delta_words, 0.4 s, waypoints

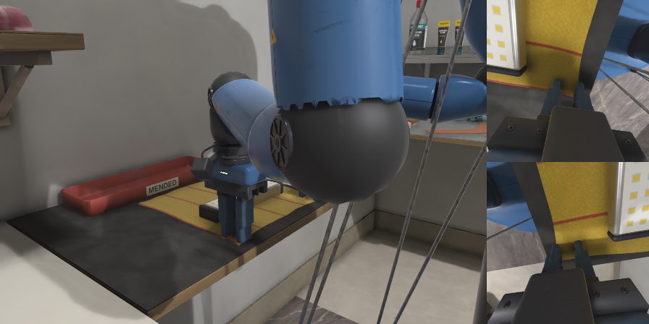R 140 279 774, 0 100 0, -76 0 65, 24. L -17 280 589, 0 100 0, 76 0 -65, 24. Base. Camera 293, 0 26 97, 100 2 0

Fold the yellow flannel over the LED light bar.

R down 3 close 10 L down 3 close 8 B500500500
